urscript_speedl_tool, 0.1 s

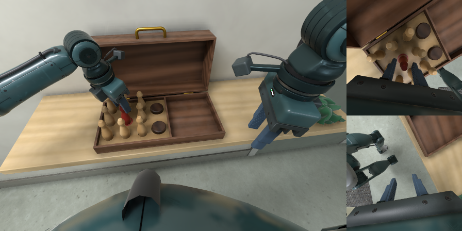R 177 276 198, -8 100 1, 19 1 98, 42. L -167 363 371, 13 98 17, 79 0 -61, 40. Base. Head -8 48. Camera 1315, 0 74 67, 100 0 0

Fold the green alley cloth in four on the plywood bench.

speedl(in_tool([0.000, 0.000, 0.000, 0.00, 0.00, 0.00]), a=5) # right
rq_move(157) # right
speedl(in_tool([0.024, 0.001, -0.106, 0.00, 0.00, 0.00]), a=5) # left
rq_move(162) # left
set_base([0.000, 0.000, 0.00])
set_head([0.00, 0.00])
